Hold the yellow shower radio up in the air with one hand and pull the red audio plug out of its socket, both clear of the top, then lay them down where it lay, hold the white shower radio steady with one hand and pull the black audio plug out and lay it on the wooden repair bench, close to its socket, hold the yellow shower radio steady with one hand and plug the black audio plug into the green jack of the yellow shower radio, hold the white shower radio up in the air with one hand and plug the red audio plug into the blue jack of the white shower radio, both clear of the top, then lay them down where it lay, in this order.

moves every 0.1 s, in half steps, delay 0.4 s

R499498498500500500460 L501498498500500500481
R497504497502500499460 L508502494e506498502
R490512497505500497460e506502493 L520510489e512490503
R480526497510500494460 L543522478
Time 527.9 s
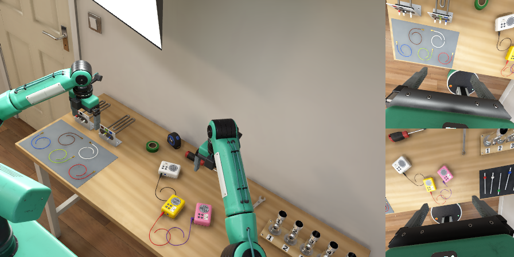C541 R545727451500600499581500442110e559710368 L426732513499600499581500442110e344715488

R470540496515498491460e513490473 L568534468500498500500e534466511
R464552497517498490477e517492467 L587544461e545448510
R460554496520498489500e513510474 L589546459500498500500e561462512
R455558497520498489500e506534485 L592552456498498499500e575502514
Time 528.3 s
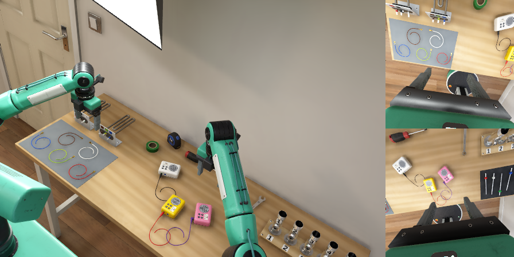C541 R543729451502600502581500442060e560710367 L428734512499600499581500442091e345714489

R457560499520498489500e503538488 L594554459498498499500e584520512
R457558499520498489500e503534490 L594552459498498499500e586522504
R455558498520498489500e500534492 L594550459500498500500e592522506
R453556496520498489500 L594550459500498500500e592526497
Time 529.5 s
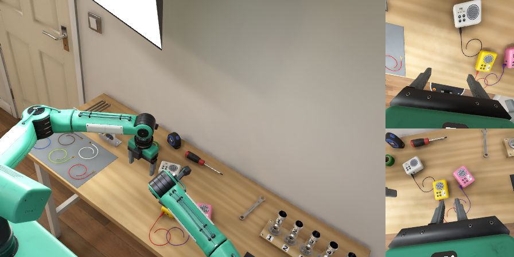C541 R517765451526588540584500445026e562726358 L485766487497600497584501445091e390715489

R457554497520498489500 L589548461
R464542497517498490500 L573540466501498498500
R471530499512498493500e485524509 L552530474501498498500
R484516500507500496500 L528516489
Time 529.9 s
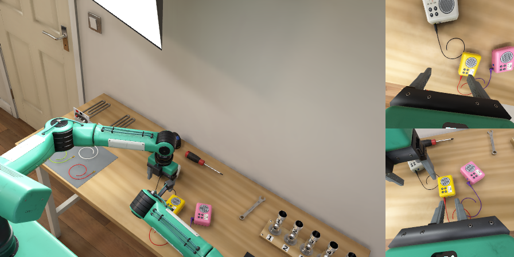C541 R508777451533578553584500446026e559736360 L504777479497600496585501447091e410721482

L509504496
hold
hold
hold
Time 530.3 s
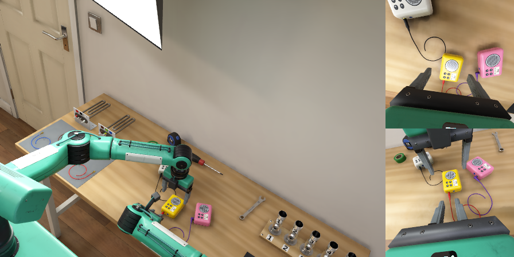C541 R502785451537570561585500448026e555744362 L518785472497600495585500448091e426726473

hold
hold
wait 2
R496498499 L497498497
R495498497 L495496497
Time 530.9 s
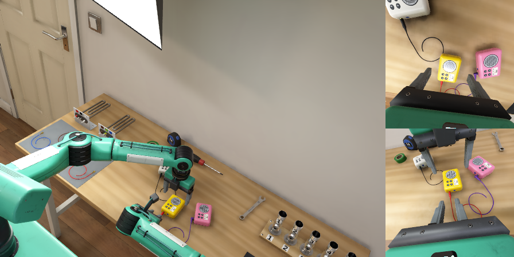C541 R502786451538569561585500447026e555745362 L519785472497600496585500448091e427726472

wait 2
R498498499 L498498499
hold
L498508499
L496524499
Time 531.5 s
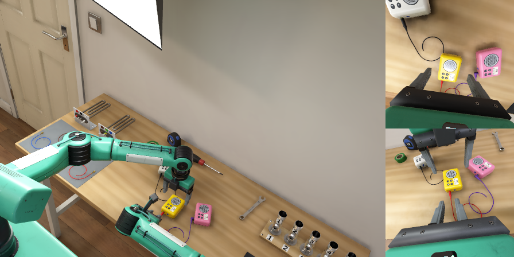C541 R501786451538569561585500447026e554745362 L519785472497600496585500448091e427726472

L494546498
L494564498
L496562499
L499544498
L498520499
hold
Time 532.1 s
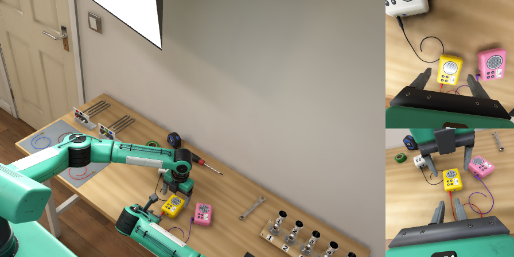C541 R501786451538569561585500447026e554745362 L519788472497600496585500448091e426729471

L496500499
R498498499 L499498498500500500460
L499498498500500500460
L499496498500500500460
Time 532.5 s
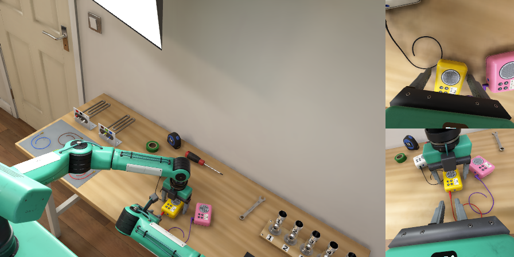C541 R501786451538569561585500447026e554745362 L518800472497600495585500448091e427734470

L496498499500500500460
L498498499500500500490
L498498499500500500490
L498498499500500500490
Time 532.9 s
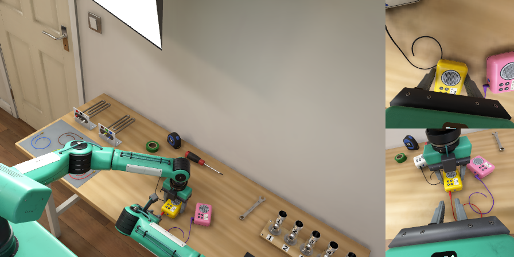C541 R501786451538569561585500447026e554745362 L518800472497600496585500448064e427734470

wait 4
R498484499 L498482499
R499468502 L498462499
R500446506 L499436498
R502434509499498498500e507464514 L497424497
R500440506e507464514 L496430499
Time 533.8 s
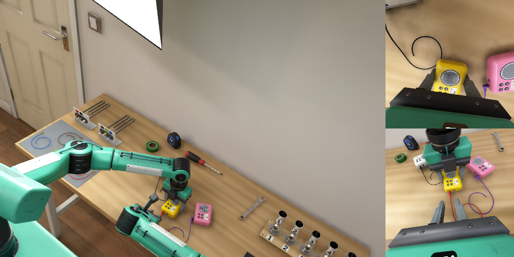C541 R501786451538570561585500447026e554745362 L518800472497600496585500448064e427734470

R501458504e504476509 L496450499
R499480502e503490503 L498474499
hold
hold
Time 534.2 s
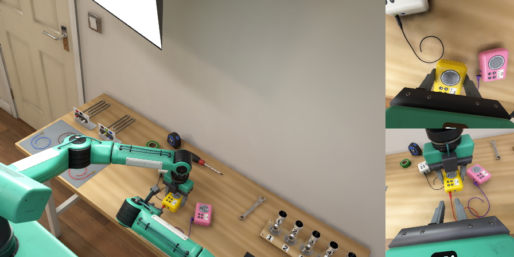C541 R502774452538570561585500448026e555741364 L518788472497600496585500448064e426730471

hold
hold
hold
hold
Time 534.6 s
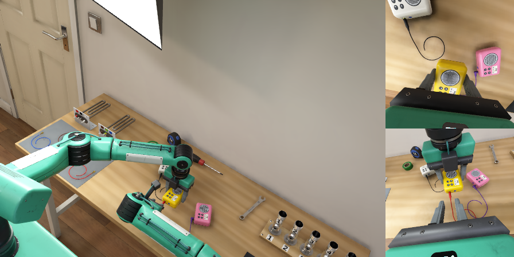C541 R502771453538570561585499448026e556737365 L518783472497600496585500448064e426727472

R504508509500500500496
R513520522
R521536537
R524542542
R517532531502500501500
R507514514
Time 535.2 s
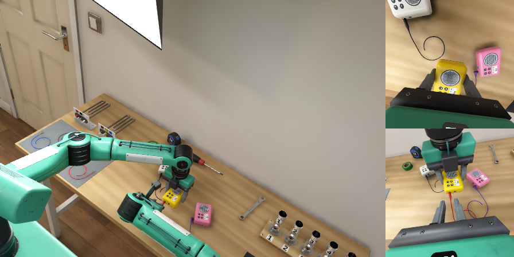C541 R502772454538570561585499448022e556737365 L518783472497600496585500448064e426727472

hold
R500498500500500500500
R498498499500500500478
hold
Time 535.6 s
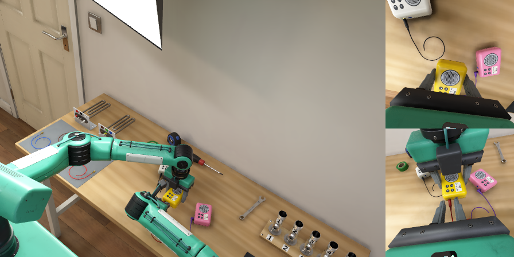C541 R507780461537570561585500448022e555741365 L518783472497600496585500448064e426727472

hold
hold
hold
hold
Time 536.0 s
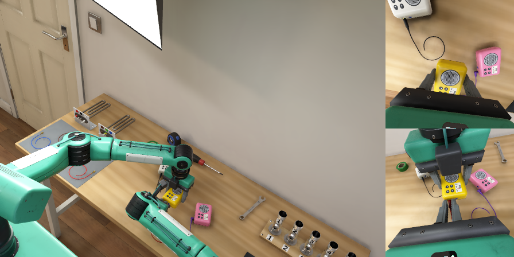C541 R508780462537570561585500448007e555741365 L518783472497600496585500448064e426727472

R494498492
R490498485e502496499
R484498475 L498496499501500498500
R481498470
R484502473
R497512481498500501500 L498500499
R513534483 L501516498e508504494
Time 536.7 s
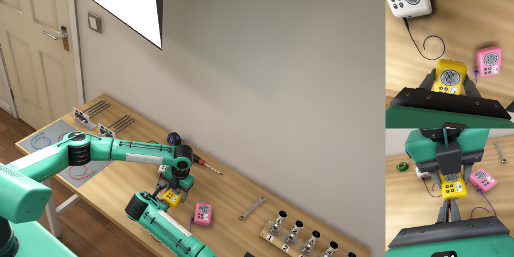C541 R507780461538569562585500448007e555741365 L518783471496600495585501448064e426727472

R528556480495500503500 L501538496e511514490
R535572478493500504500 L502560492e510528486
R537574479493500504500 L504572493
R525558484495500503500 L502560494
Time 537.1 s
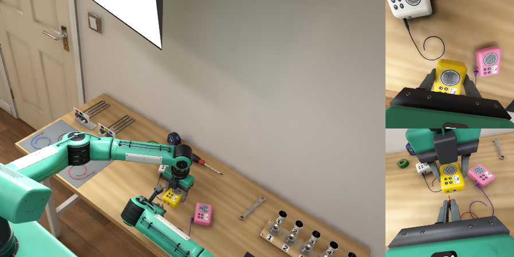C541 R505781456537570561585500448007e555742363 L518783472497600495585500448064e426727472

R513538489e502508484 L499538496
R503516495 L499514498
R501504498
hold
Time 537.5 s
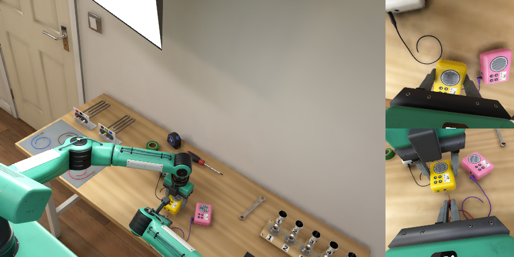C541 R510793452535573558585500448007e557746355 L519793471497600495585500448064e427732470

hold
R498498499500500500515 L496498499500500500527
hold
hold
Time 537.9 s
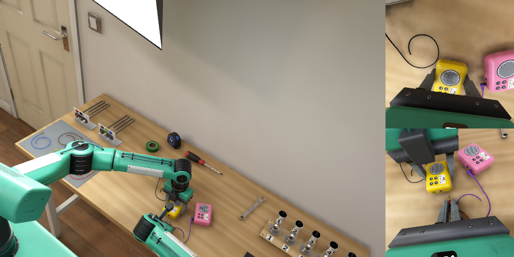C541 R514800450535574557585500448007e558747353 L520800470497600495585500448064e428734469

L498498499
R498494499 L498494499
R496476499 L498476499
R496456501 L498454501
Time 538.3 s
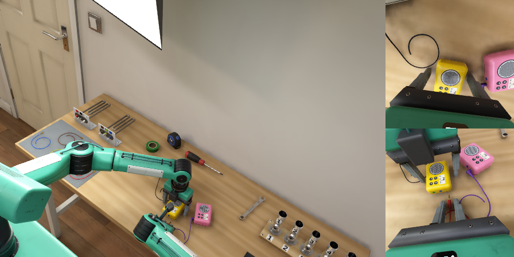C541 R514800450535574557585500448022e558747352 L519800470497600495585500448091e428734469

R494438513499498496500 L496432509501498498500
R490434530498494491500e498464541 L492424521502494499500
R482454561498488483500 L489442549505490497500
R477480589498484477504 L484472575507486498519e489476511
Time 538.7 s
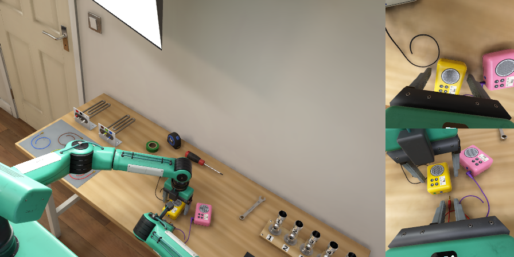C541 R514797450535574557585500448022e558747353 L520797470497600495585500448091e428734469

R472498604497480472500 L483494597509482496500
R471498610497478470500 L481498603512480495500
R470498612497478470500e441482590 L481498603514480495500
R471498610497480470500e438478585 L479496604514480495500
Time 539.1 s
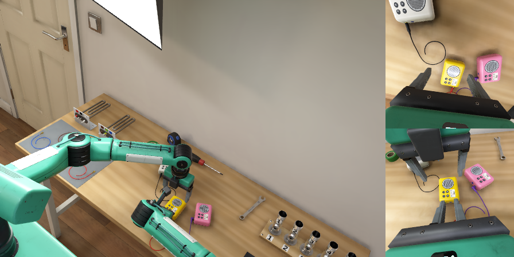C541 R512787459537572559588493453022e557741360 L518785477499600498588500452091e426727472

R469498608499478471500e433482580 L481496603514482495500
R471498602499480473500e434486569 L480498598512482495500
R479498579500484477500e444490554 L485498579510484494500
R486498552500488485500 L489498559509488496500
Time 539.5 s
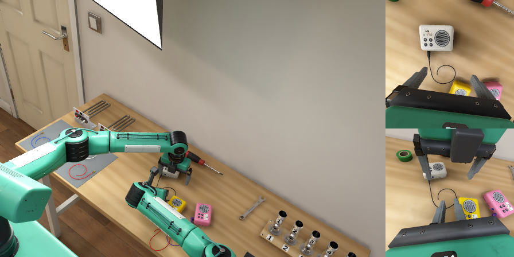C541 R507787483543565563590473467026e547738379 L515785499501600506594501465110e423725475

R494498523 L494496530
R497498505501498498500 L498498508
hold
hold
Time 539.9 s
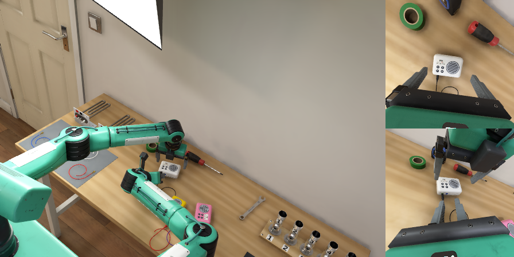C541 R502787501545559567588457478026e534734394 L513785517504599512597500476110e424723474

R501498498
hold
hold
L497496497
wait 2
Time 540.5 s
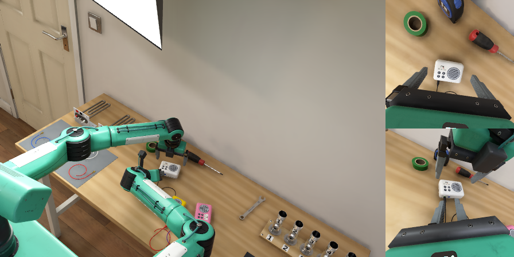C541 R501787504545558568587455480026e532734395 L512785521504599515598499478110e425723474

hold
hold
L499498496
hold
R501498496 L500498494
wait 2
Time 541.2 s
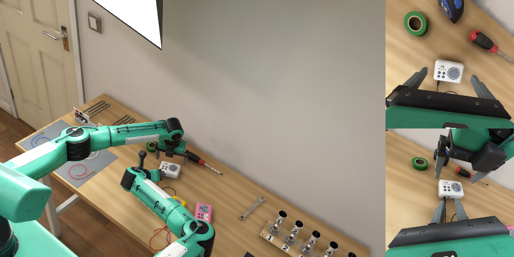C541 R501787504545558568587455480026e532734395 L512785521504599515598499478110e425723474

hold
R493506502500500500496 L495498495
R489516510 L494504492
R497536526 L494526490
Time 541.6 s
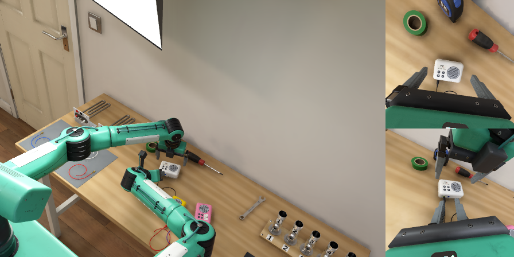C541 R502787504545558568587455480026e532734395 L512785521504599515598499478110e425723474

R509550537 L496550493
R513542530 L497566495
R508520517 L499562498
R505502505 L497540495
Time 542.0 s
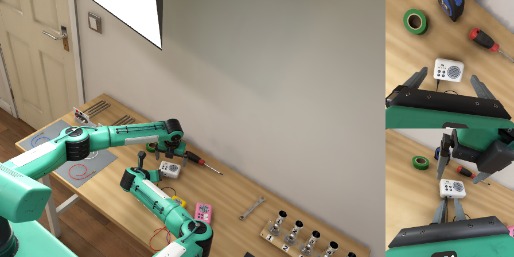C541 R501790506545558568587455480022e531735396 L512786520504599515598499478110e424723474

L499516496
hold
L499500498
hold
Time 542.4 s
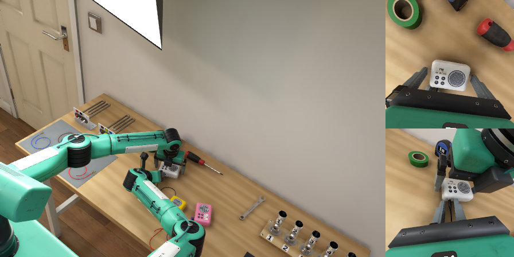C541 R503797512545558568587455480022e525739398 L512799520504599515598499478110e425730472

L497498495500498500460
L497496495500498500460
L497496497502500501460
L499496498502500501460
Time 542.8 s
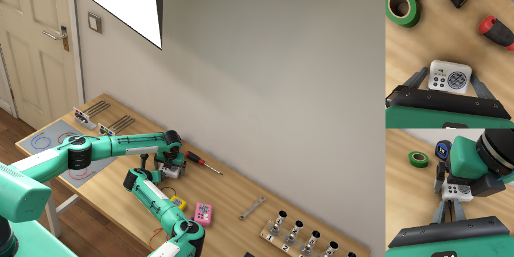C541 R503797512545558568587455480022e525739398 L512800520504599515598499478110e426731471

L499496498500500500490
L499496498500500500490
L497496497500500500490
R499498498501500498478
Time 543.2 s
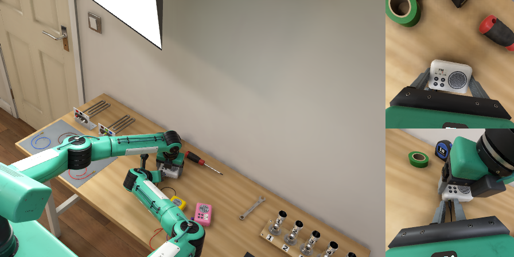C541 R503797512545558568587455480022e525739398 L512800519504599515598500478089e426731472

hold
hold
hold
hold
